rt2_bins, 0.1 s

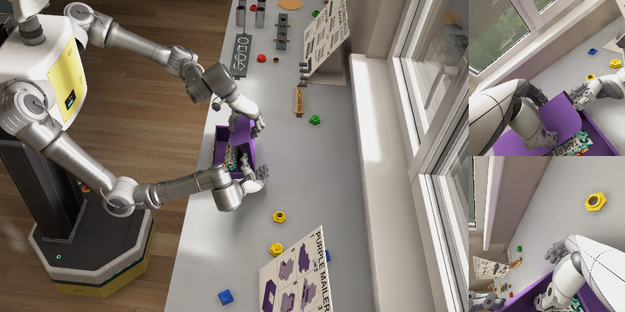R 758 -93 901, -5 100 2, 67 5 -74, 76, tips 11 5 134, 25 97 135, 7 97 135, -11 99 131. L 711 -46 992, -11 0 -99, -99 -5 11, 52, tips 13 -17 134, 25 -85 135, 7 -85 135, -11 -85 131. Base. Camera 768 -1112 2056, -5 67 -74, 99 10 2

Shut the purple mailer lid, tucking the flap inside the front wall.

0 127 124 128 137 123 133 64 128 128 128 128 128 128 128 128 128 128 128 128 128 128 128 128 128 128 133 128 128 128 128 128 128 128 128 128 128 128 128 128 128 128
